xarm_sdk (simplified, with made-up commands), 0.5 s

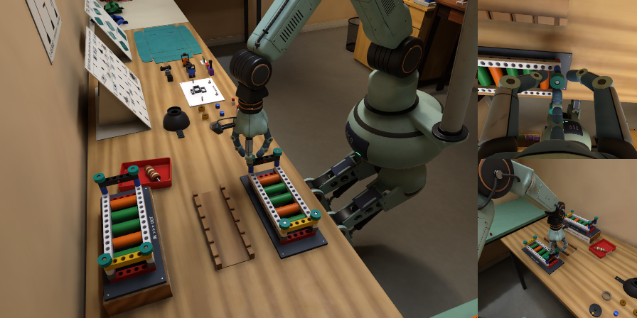R 453 146 103, 0 0 -100, -36 -93 0, 34, tips 0 -26 146, 21 13 146, -21 12 146. Base. Camera 647 838 683, -17 -75 -64, -97 25 -3
arm.set_servo_cartesian([453.2, 146.1, 102.8, -180.0, -0.2, -21.3])
arm.set_gripper_position(204)
arm.move_thumb(0.0, -25.7, 146.5)
arm.move_index(21.4, 12.8, 146.0)
arm.move_middle(-21.2, 12.2, 146.0)
base.move(0.0, 0.0, 0.0)

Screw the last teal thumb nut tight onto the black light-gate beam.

arm.set_servo_cartesian([453.1, 146.0, 102.7, -180.1, -0.2, 45.9])
arm.set_gripper_position(201)
arm.move_thumb(0.0, -25.2, 146.4)
arm.move_index(21.7, 12.2, 146.7)
arm.move_middle(-21.3, 12.1, 146.0)
